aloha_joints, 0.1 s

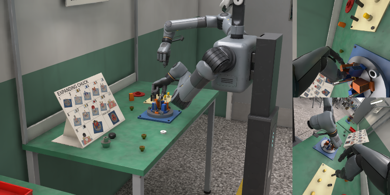R joints 94 80 -94 87 144 -70 -77, 570 -284 252, 0 0 -100, -1 100 0, 15, tips 17 24 123, 25 69 125, 6 44 75, -13 41 66. L joints 39 0 -62 84 -12 -105 44, 517 -58 92, 4 53 -84, -99 14 5, 10, tips 16 -27 124, 25 -63 125, 6 -45 63, -14 -43 56. Torso joints 696. Base. Camera -458 1934 813, 44 -84 -31, -89 -46 0
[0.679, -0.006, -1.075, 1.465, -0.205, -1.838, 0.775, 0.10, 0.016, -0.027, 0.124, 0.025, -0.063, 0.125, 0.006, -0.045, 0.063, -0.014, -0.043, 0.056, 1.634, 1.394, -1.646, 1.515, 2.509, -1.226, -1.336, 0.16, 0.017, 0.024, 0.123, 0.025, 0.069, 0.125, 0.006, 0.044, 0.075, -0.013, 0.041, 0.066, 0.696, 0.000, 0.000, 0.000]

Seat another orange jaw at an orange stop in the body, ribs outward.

[0.673, -0.004, -1.083, 1.460, -0.207, -1.825, 0.778, 0.00, 0.019, -0.038, 0.121, 0.024, -0.052, 0.122, 0.006, -0.045, 0.063, -0.013, -0.043, 0.056, 1.634, 1.394, -1.646, 1.516, 2.509, -1.226, -1.336, 0.16, 0.017, 0.024, 0.123, 0.025, 0.069, 0.125, 0.006, 0.044, 0.074, -0.013, 0.041, 0.066, 0.696, 0.000, 0.000, 0.000]
